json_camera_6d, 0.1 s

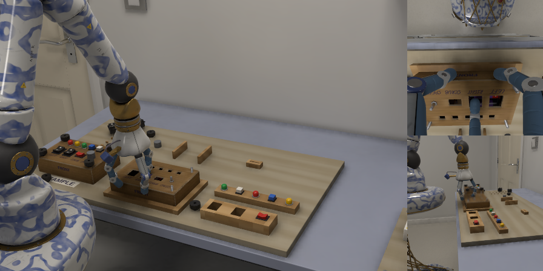R -163 110 1384, 8 88 47, -51 -37 78, 65, tips 0 -42 146, 36 21 146, -33 19 147. Base. Camera 766, -7 -90 -44
{"arm": {"position": [-0.163, 0.110, 1.384], "rotation": [-0.857, 0.299, -0.419, -0.509, -0.374, 0.775], "gripper": 0.065, "thumb": [0.000, -0.042, 0.146], "index": [0.036, 0.021, 0.146], "middle": [-0.033, 0.019, 0.147]}, "base": [0.000, 0.000, 0.000]}

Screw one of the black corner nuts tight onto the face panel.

{"arm": {"position": [-0.164, 0.092, 1.375], "rotation": [-0.857, 0.300, -0.418, -0.509, -0.374, 0.775], "gripper": 0.065, "thumb": [0.000, -0.042, 0.146], "index": [0.036, 0.021, 0.146], "middle": [-0.033, 0.019, 0.147]}, "base": [0.000, 0.000, 0.000]}
